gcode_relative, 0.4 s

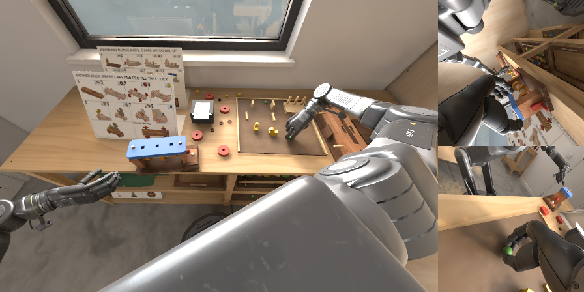R 284 -561 25, 0 1 -100, -14 99 1, 13, tips 16 33 124, 23 61 125, 6 60 125, -10 40 58, -21 39 52. L 414 221 114, 70 -65 -31, 70 71 10, 59, tips 15 -10 124, 22 -84 125, 4 -84 125, -12 -85 122, -27 -86 109. Base. Head -27 55. Camera 64 -34 601, 49 -26 -83, -46 -89 1

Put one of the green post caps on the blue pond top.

T1 G91 G1 X12.8 Y41.2 Z40.5 A-0.4 B0.1 C2.8 S0.6
T1 M100 (thumb) 0.1 1.1 -1.0
T1 M100 (index) -0.1 -1.2 -0.4
T1 M100 (middle) 0.2 -1.1 -0.9
T1 M100 (ring) -0.9 0.8 -0.7
T2 G91 G1 X0.0 Y0.0 Z0.0 A0.0 B0.0 C0.0 S59.4
